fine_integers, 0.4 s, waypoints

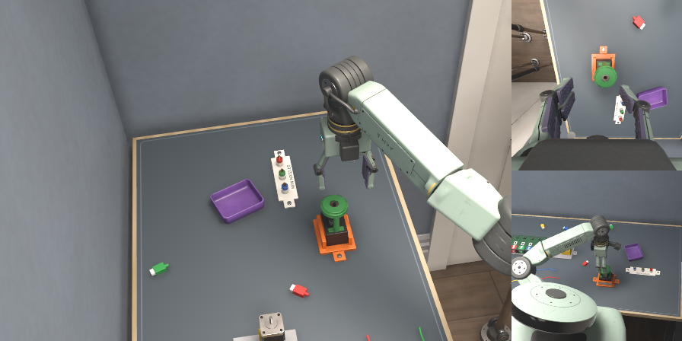R 630 -71 178, -1 0 -100, 100 -8 -1, 76. Base. Camera 894 790 1190, -7 -67 -74, -98 19 -8
63047,-7104,17843,-23086,-21274,80,7638,0,0,0

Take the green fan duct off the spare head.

65068,-7467,10219,-23015,-21427,32,7639,-1,2,1
